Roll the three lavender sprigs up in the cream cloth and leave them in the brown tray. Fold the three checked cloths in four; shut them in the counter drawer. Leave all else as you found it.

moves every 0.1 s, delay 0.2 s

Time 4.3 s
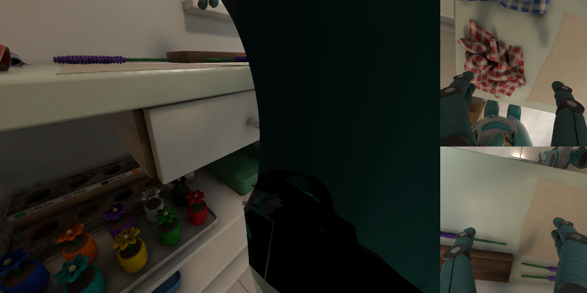C528 R507478351500600499440499420126t500425646i512574647m488574647e578440340 L439479291500600501559499581126t500575645i512426647m488426647e400433228 E446528

hold
R500498500 L500498500
R500494500e499500502 L500494500e500498501
R500489500e499497503 L500489500e501495501
R500485500e499491502 L500485500e501490500
R501481500e499487501 L501480500e502486500
R500476500e498485501 L501476500e503483500
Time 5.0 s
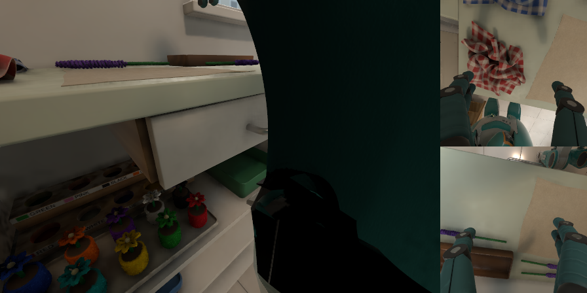C528 R510479350500600499440499420126t500425646i512574647m488574647e580444339 L442479290500600501559499581126t500575645i512426647m488426647e403435228 E446528

R500475500501500500500e497485502 L500476500500500501500e503482499
R500476500e499483501 L500477500e503481499
R500477500e500480500 L500477500e503480498
R500478500e500479499 L500478500e503480498
R500479500e500481499 L500479500e503481498
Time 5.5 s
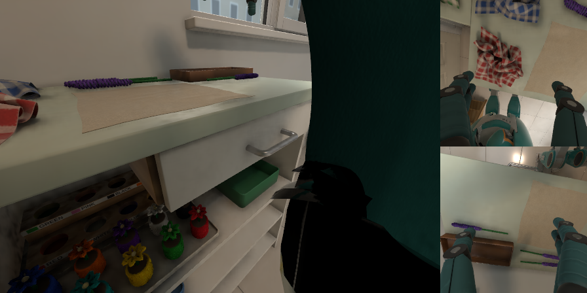C528 R505477353500600500441500419126t500425646i512574647m488574647e574447344 L438478292499600501558499582126t500575645i512426647m488426647e401438229 E446528

R500483500e501483499 L500483500e502483498
R500481500500500501500e502482499 L500481500501500500500e502482498
R500478500e502478498 L500478500e503479497
R500479499e502477498 L500479500e504478498
R501479499e502475497 L501479500e505477498
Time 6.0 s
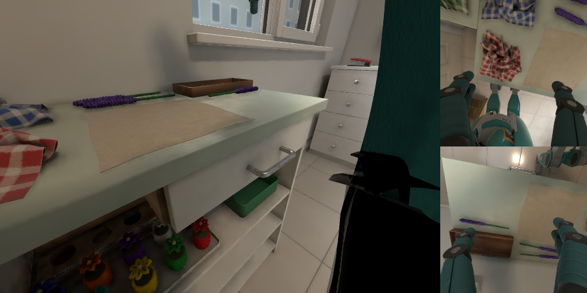C528 R510474352499600500440499420126t500425646i512574647m488574647e579444341 L442474292499600502559499581126t500575645i512426647m488426647e406435229 E446528

R500477500e502474497 L501478500500500501500e506477497
R500479500e502474496 L500479499e506478497
R500481500501500501500e503476496 L500481500e505479496
R500481500e503475496 L500480500e506479496
R500480500e503472495 L501480500e507478495
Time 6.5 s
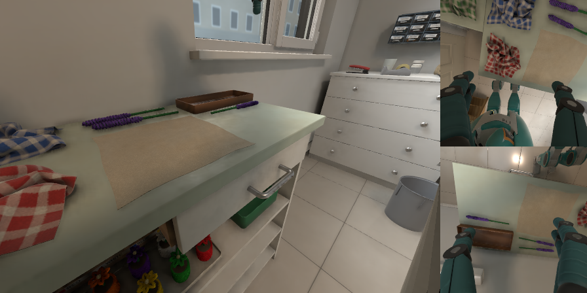C529 R508477350499600500441499419126t500425646i512574647m488574647e578445340 L441477290498600502558499582126t500575645i512426647m488426647e409437224 E446528

R501479499e503469494 L501479500e508477494
R501480499e503467492 L500480499e509477494
R500481500e503464491 L500482500e510478493
R500482500e503461489 L500482500e513478493
R500484500e502456485 L500484500e515479493
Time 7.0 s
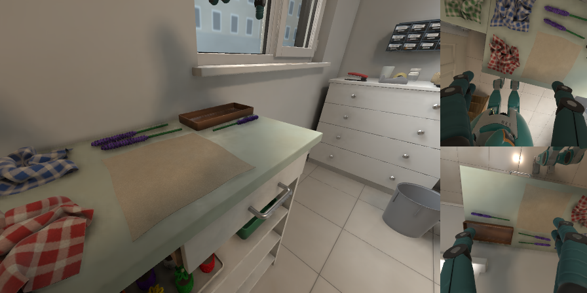C528 R511476349498600501440499420126t500425646i512574647m488574647e582440334 L443476289499600502559499581126t500575645i512426647m488426647e414435221 E446528

R500488501500500499500e499452482 L499489501e517482493
R499495501499500498500e496462485 L498497501500500499500e513491495
R499502501e494480492 L498502501499500498500
R499504502 L498505501
R499500502500500500500
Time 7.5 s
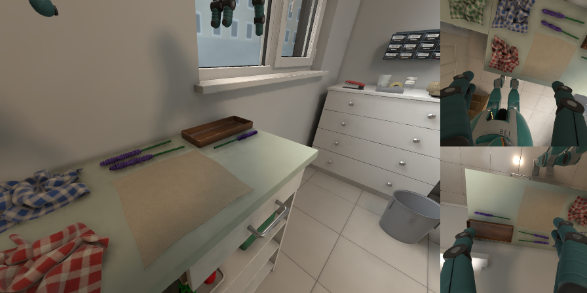C528 R513485352500600500441500419126t500425646i512574647m488574647e584433330 L445486291499600501558499582126t500575645i512426647m488426647e426441220 E446528

R500497500
hold
E541500
hold
hold
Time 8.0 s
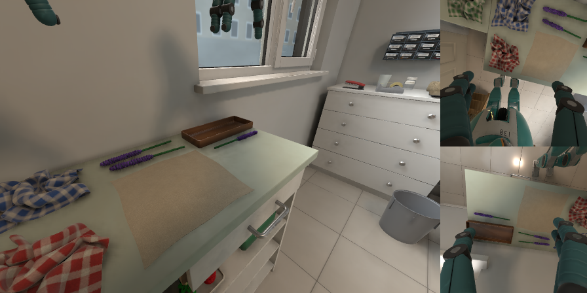C528 R513487352500600499441500419126t500425646i512574647m488574647e583431329 L445487291501600501558499582126t500575645i512426647m488426647e426442220 E446528

hold
hold
hold
hold
E512507
E537521
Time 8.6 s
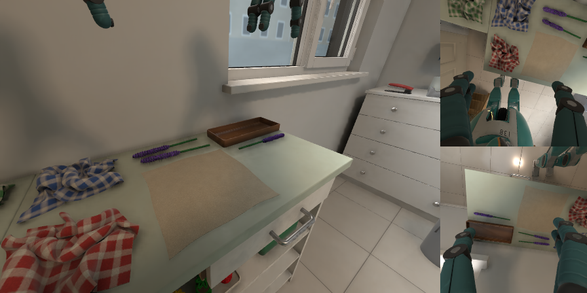C528 R531485342500600499429500430126t500425646i512574647m488574647e597430309 L454486293501600501570499571126t500575645i512426647m488426647e424441226 E454528

E564537
E577544
E568539
hold
hold
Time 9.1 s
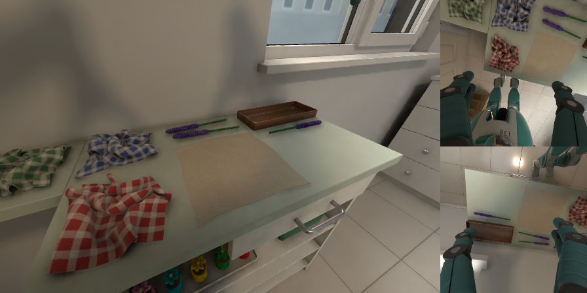C533 R545486341500600499419500441126t500425646i512574647m488574647e605431298 L462487305501600501580499560126t500575645i512426647m488426647e422442243 E466535

hold
hold
hold
hold
hold
hold
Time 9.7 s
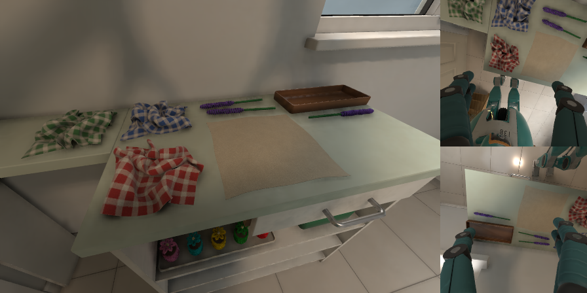C540 R569480329500600499409500458126t500425646i512574647m488574647e619425275 L480481309501600500590499543126t500575645i512426647m488426647e428436257 E475540

B501496498
B501491495
B502486492
B503481489
B504476486
B504472484
B504469483
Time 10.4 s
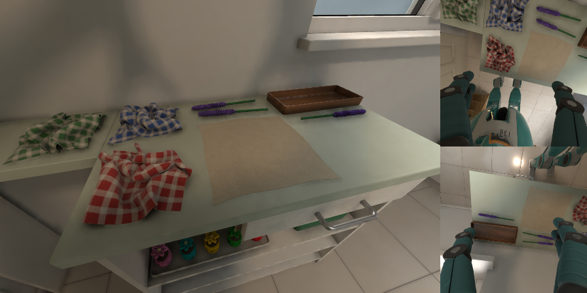C540 R570482328500600499409500459126t500425646i512574647m488574647e620427274 L481483309501600501591499542126t500575645i512426647m488426647e429438257 E475540

B505467482
B505465481
B505464479
B505464479
B505464479
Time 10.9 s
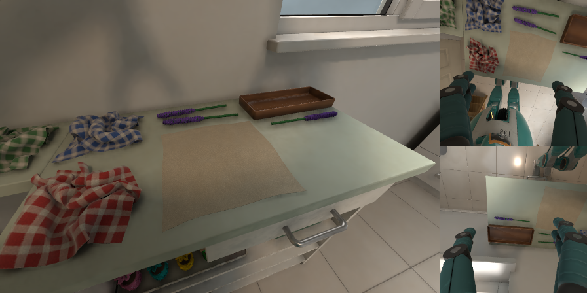C540 R571481332500600499409500459126t500425646i512574647m488574647e621426277 L483481313501600501591499542126t500575645i512426647m488426647e431436261 E475540

B505465480
B505466481
L500500500 B505470483
B504473485
B503477487
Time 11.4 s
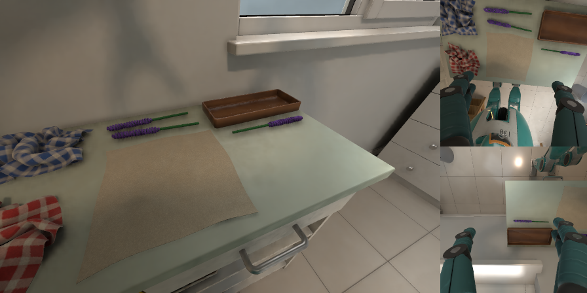C540 R571483330500600499409500459126t500425646i512574647m488574647e621428275 L482483311501600500591499542126t500575645i512426647m488426647e430438259 E475540

R499499499 B503481490
B503486492
B502491495
hold
hold
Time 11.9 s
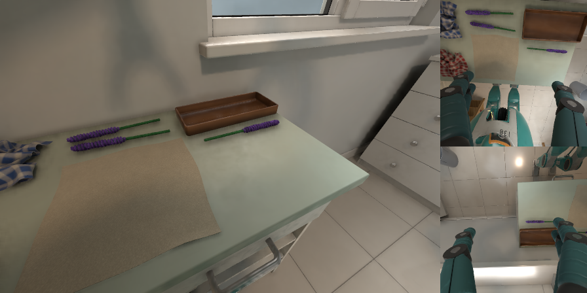C540 R570482331500600499409499459126t500425646i512574647m488574647e620427276 L482483312500600500591499542126t500575645i512426647m488426647e429438259 E475540

hold
hold
hold
E502501
E517502
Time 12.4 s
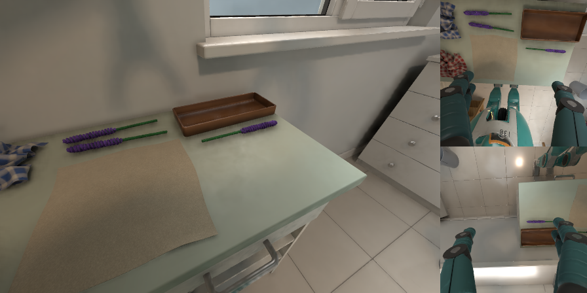C540 R569482331500600499409500458126t500425646i512574647m488574647e620427276 L481483311501600501590499543126t500575645i512426647m488426647e429438259 E475540

E545504
E573506
E588507
E580506
E553504
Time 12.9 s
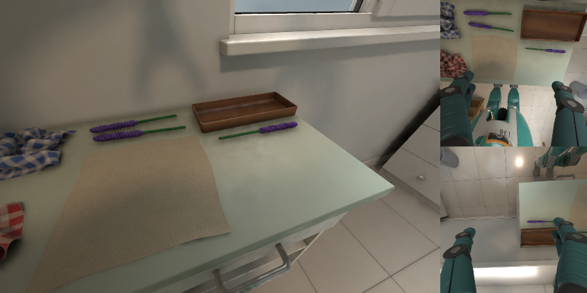C540 R580482323500600499405500468126t500425646i512574647m488574647e624427263 L489483313501600500594499533126t500575645i512426647m488426647e432438266 E484541

hold
hold
hold
hold
hold
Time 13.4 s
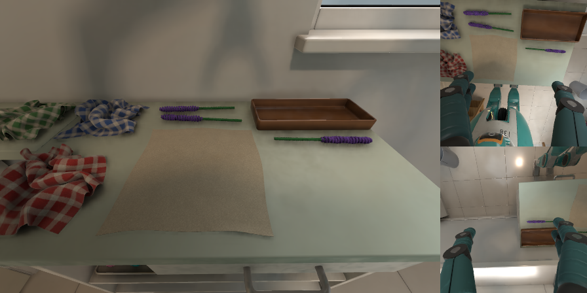C542 R605482293500600499400500501126t500425646i512574647m488574647e628427223 L517482313501600500600499501126t500575645i512426647m488426647e448437287 E500542

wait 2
R501500500
R502500499
R505500499501499500500
R507501498
R509502497501499500500e502502493
R512503497501498500500
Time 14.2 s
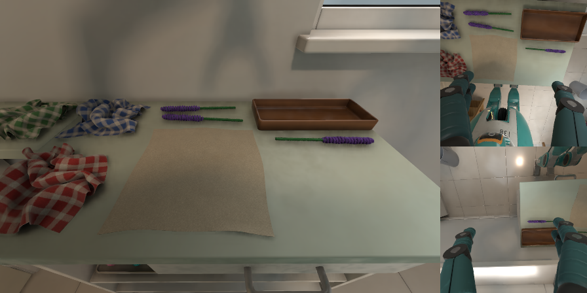C542 R607482292500600500400500500126t500425646i512574647m488574647e629427221 L517482313501600500600499500126t500575645i512426647m488426647e448437287 E500542

R513503497501497500500
R514505497501497500500
R514506497501497501500e507510492
R514508496501496501500e507511492
R513511497501494501500
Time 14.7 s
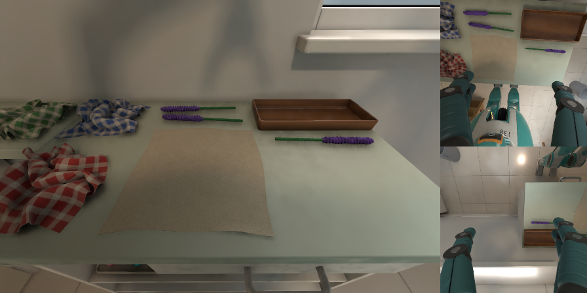C542 R614484291499600502400499496126t500425646i512574647m488574647e632431218 L517482313501600500600499500126t500575645i512426647m488426647e448437287 E500542

R512515498501493501500
R509516499501492502500e508519497
R506517501501491502500e510521500
R503520503500490502500e510523504
R497520506501488503500e508523507
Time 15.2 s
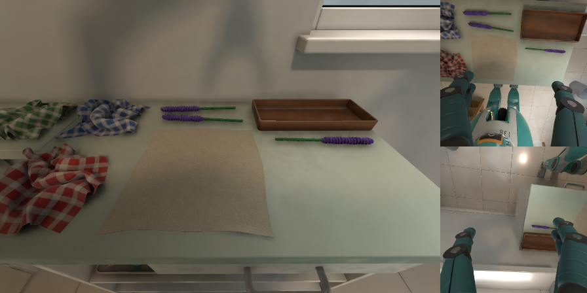C542 R620491289495600504401496483126t500425646i512574647m488574647e635438214 L517483313501600500600499500126t500575645i512426647m488426647e448437287 E500542

R491526508501486504500e507526510
R485529511500484504500e505525515
R481527514500484504500e502524519 Le500502501
R476525517501483504500e499521522
R470523517501482503500e498520523
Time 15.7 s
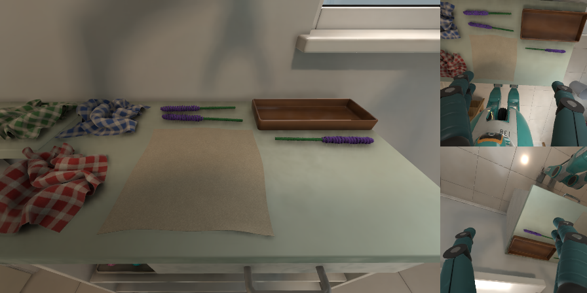C542 R615504294488599503409490459126t500425646i512574647m488574647e639451219 L517482313501600500600499500126t500575645i512426647m488426647e448437287 E500542

R465523517501481503500e495520528
R462520518502480502500e493516529
R460516518502480501500e490511531
R459516516501480500500e488509533
R459510515502479499500e486504532
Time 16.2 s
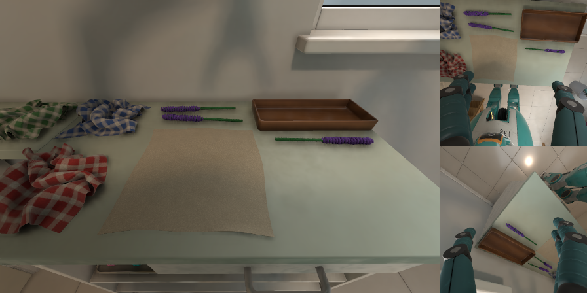C542 R597516303483599500430488430126t500425646i512574647m488574647e637462233 L517482313501600500600499500126t500575645i512426647m488426647e448437287 E500542

R460509512502479498500e485501531
R463506511503481498500e485497528
R466506509502482497500e484496526
R469503507502482496500e483494525
R473501506503484496500e484492521
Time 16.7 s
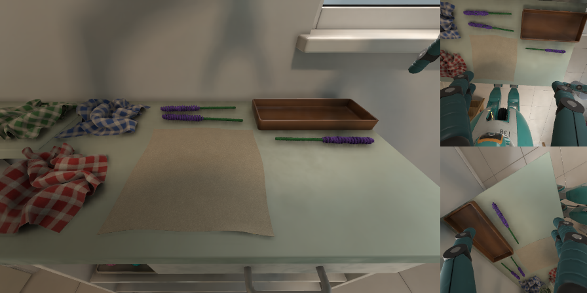C542 R575521310487599497461492408126t500425646i512574647m488574647e629464251 L517482313501600500600499500126t500575645i512426647m488426647e448437287 E500542

R476503505502485496500e485493519
R480501505502487496500e486492517
R484500503502489496500e488492514
R487500502502491496500e490493511
R490499502501493497500e491493508
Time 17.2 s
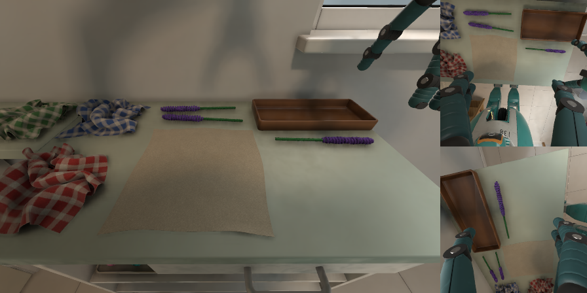C542 R562522313496600498488498401126t500425646i512574647m488574647e621460262 L517482313501600500600499500126t500575645i512426647m488426647e448437287 E500542

R493500501501495498500e493495506
R496500501501497499500
R498501500
hold
hold
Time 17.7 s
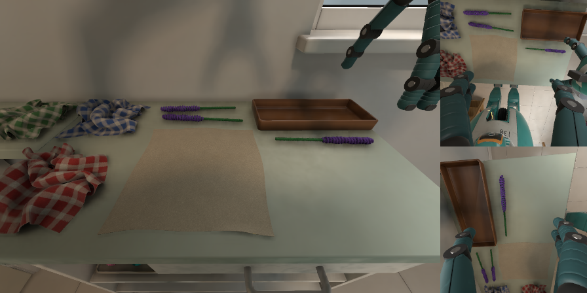C542 R558522314500600500499500400126t500425646i512574647m488574647e617458267 L517482313501600500600499500126t500575645i512426647m488426647e448437287 E500542

hold
R500501500t500501500 L499503502500498500500t500498500i500501500m500501500
R500503501t500507503i500495502m500495502 L498507504500495500500t500493503i500506502m500506502
R499504502t500503500i500497500m500497500 L496510505500493500500t500497500i500503500m500503500
R499504502t500504500i500496500m500496500 L496511506500492499500t500496500i500504500m500504500
R499504502i500498499m500498499 L495512507501491499500i500503499m500503499
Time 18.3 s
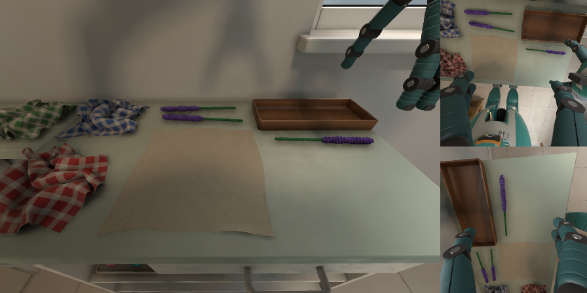C542 R558522314500600500499500400126t500427646i512573647m488573647e617458267 L517484313501600500600499504126t500573646i512427647m488427647e448438287 E500542

R499505502t500502499i500497499m500497499 L495514508501490500500t500498499i500503499m500503499
R499506502t500503499i500496499m500496499 L495516509501488500500t500497499i500504499m500504499
R499506503t500507500i500496500m500496500 L494518509500487500500t500493500i500504500m500504500
R499506503t500503500i500495500m500495500 L493518510500486499500t500497500i500505500m500505500
R499507503t500506500i500495500m500495500 L493519511501486499500t500494500i500505500m500505500
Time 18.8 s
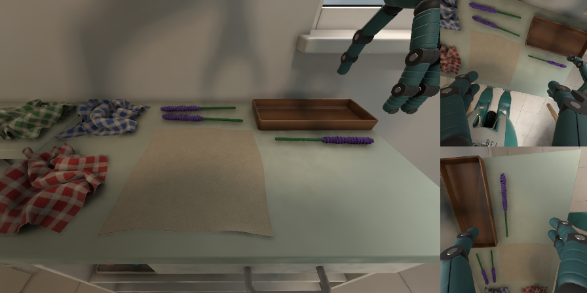C542 R558525315500600500499500400118t500432646i512567647m488567647e616459268 L514491318501600502598498522117t500568646i512434647m488434647e445442289 E500542

R498508503t500505500i500495500m500495500 L492521511501485499500t500498500i500505500m500505500
R498507504t500506500i500495500m500495500 L493521511501484499500t500494500i500505500m500505500
R499507504t500507500i500495500m500495500 L492522512501484500500t500493500i500505500m500505500
R499508503t500507500i500495500m500495500 L492523513501484500500t500494500i500505500m500505500
R498508503t500506500i500495500m500495500 L493523512501483499500t500493500i500505500m500505500
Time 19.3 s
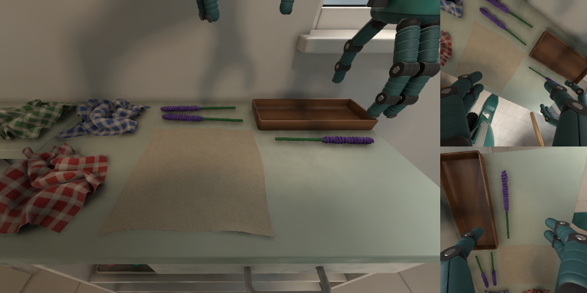C542 R557529317500600500499500400103t500440646i512560647m488560647e614461269 L510502323502600503588497548103t500561646i512441646m488441646e442447290 E500542

R498508504t500503500i500495500m500495500 L492523512501483499500t500496500i500505500m500505500
R499508504t500505500i500495500m500495500 L492523513501483499500t500494500i500505500m500505500
R499508504t500503500i500495500m500495500 L492523513501483499500t500497500i500505500m500505500
R498508503t500506500i500495500m500495500 L492523512501483500500t500494499i500505500m500505500
R498508503i500495500m500495500 L492523512501484500500i500506500m500506500
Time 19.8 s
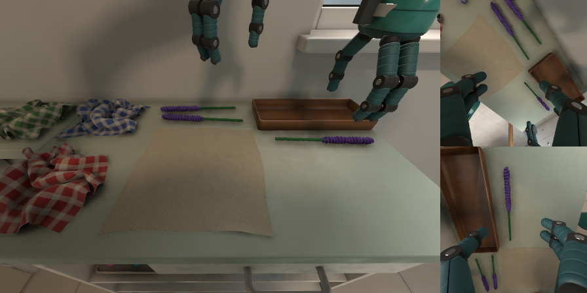C542 R556533319500600500498500400088t500448646i512553647m488553647e613464270 L506514331502600505568495573088t500552646i512448646m488448646e440454291 E500542

R499508504499500500500t500506499i500495500m500495500 L492522513501484499500t500494500i500505500m500505500
R499508504t500507499i500495500m500495500 L492522512501484499500i500505500m500505500
R498508503t500506500i500495500m500495500 L493521511501485499500t500494500i500505500m500505500
R498507503t500507500i500495500m500495500 L493520511501485499500t500496500i500505500m500505500
R499506503t500504500i500495500m500495500 L494518511501486500500t500494500i500505500m500505500
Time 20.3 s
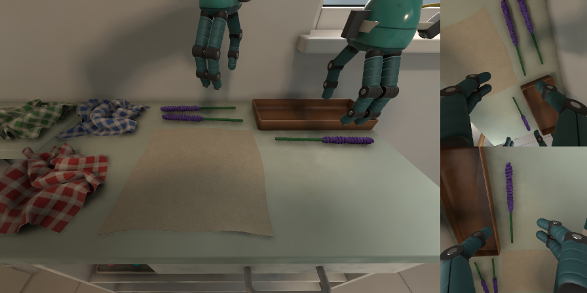C542 R555538321500600499499499400073t500455645i512546647m488546647e611467272 L502527337502600507542493591073t500545645i512455646m488455646e440460291 E500542

R499506503t500504500i500495500m500495500 L494517510501487500500i500505500m500505500
R499506502t500504500i500495500m500495500 L495516509501488499500t500495500i500505500m500505500
R499505502t500505500i500495500m500495500 L494515508500489499500t500495500i500505500m500505500
R499504502t500505500i500495500m500495500 L495514507500490500500t500495500i500505500m500505500
R499504502t500505500i500495500m500495500 L496512506501492500500t500495500i500505500m500505500
